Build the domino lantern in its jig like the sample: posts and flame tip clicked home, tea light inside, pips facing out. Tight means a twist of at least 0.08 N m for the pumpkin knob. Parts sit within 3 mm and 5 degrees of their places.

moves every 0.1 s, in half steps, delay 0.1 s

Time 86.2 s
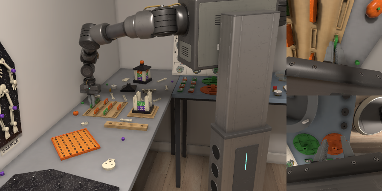C522 R638625661499600500495500400034e690529643 L418665619500600500404500526006e436558573

L500494500
L500484500
L500468500e493468492
L503452499500498500500e488460488
L517442497500490500500
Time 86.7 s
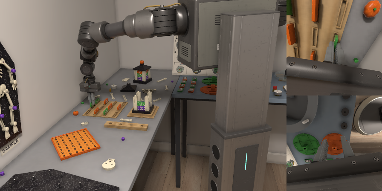C522 R638625661500600500495500400034e690529643 L418661619500600500403500526005e435556572

L537438493500478500500
L572436488500458500500
L604436482500440500500
L630436479498424499500
L640438477498418499500
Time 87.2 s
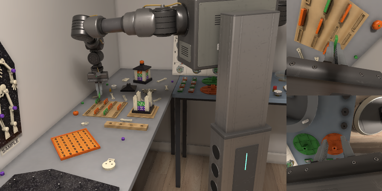C522 R638625661500600500495500400034e689529643 L434646616499600501400499494005e430547564

L645448477498414499500e504488511
L647460476498412499500e513490533
L647478476499412497500e524488556
L647494476499414497500e534494572
L640506477498418499500e548494590
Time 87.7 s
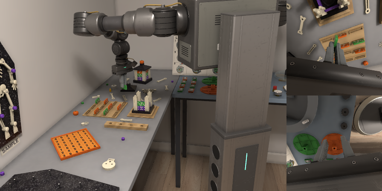C522 R638625661500600500495500400034e690529643 L469636611499600501431500428005e431543568

L626508479498426499500e556498591
L596508484498444499500e547496574
L561504489499464497500
L528504493501482498500
L509502495500492500500
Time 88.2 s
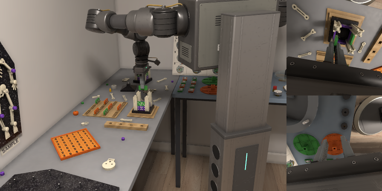C522 R638625662499600500495500400034e690530643 L494637607500600500472500404005e442543586

hold
hold
hold
L500506500
L498514499
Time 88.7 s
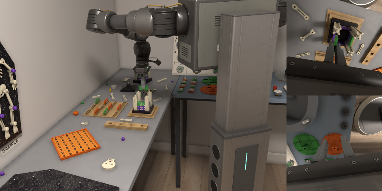C522 R638625661499600500495500400034e690529643 L494637606499600500474500403005e443543587

L498526499
L500534500
L500546500
L500556500
L500554500
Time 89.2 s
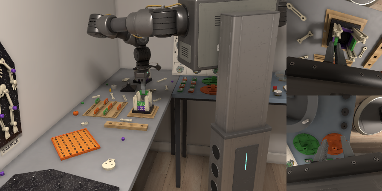C522 R638625661500600500495500400034e690529643 L494646606499600500474500404005e444548587

L500542500501500498500
L500526500
L500518500
hold
hold
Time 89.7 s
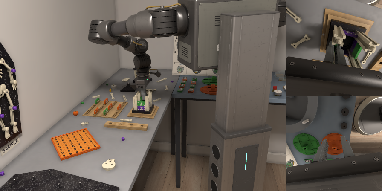C522 R638625661500600500495500400034e690529643 L494654606500600500474500404005e444555587

hold
L500500500500500500511
hold
hold
hold
L500486500
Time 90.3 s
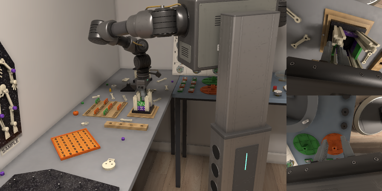C522 R638625661500600500495500400034e690529643 L494654606500600500474500404016e444556587

L500462500
L500436500
L500414500e495432502
L493422501500496500500e493436497
L481454506500488500500e490460488
